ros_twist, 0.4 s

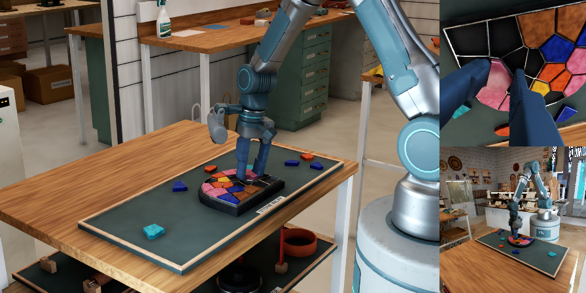R 487 -217 934, 11 8 -99, 73 67 14, 32. Base. Camera 134 1070 1516, 29 -89 -35, -95 -30 -1

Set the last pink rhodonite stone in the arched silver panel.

twist: {linear: {x: 0.001, y: -0.001, z: -0.002}, angular: {x: 0.00, y: 0.00, z: 0.00}}
gripper: {position: 0.047}
cmd_vel: {linear: {x: 0.000, y: 0.000}, angular: {z: 0.000}}
